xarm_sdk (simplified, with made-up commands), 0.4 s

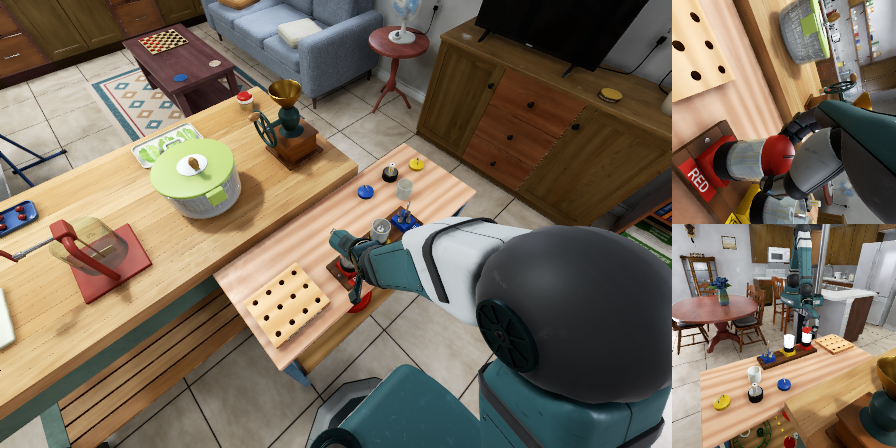R 243 473 135, 42 9 -90, -15 99 3, 48, tips 15 16 124, 24 79 125, 6 80 125. Base. Head 50 57. Camera -15 226 805, 35 42 -84, 77 -64 0
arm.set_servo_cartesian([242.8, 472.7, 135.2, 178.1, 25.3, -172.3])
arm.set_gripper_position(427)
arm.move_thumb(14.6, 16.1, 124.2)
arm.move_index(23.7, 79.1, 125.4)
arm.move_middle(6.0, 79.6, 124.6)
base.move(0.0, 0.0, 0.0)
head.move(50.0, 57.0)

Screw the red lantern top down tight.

arm.set_servo_cartesian([244.4, 473.6, 136.3, 178.1, -6.3, -211.3])
arm.set_gripper_position(287)
arm.move_thumb(16.3, 28.5, 122.1)
arm.move_index(22.8, 72.0, 124.4)
arm.move_middle(6.6, 71.6, 123.3)
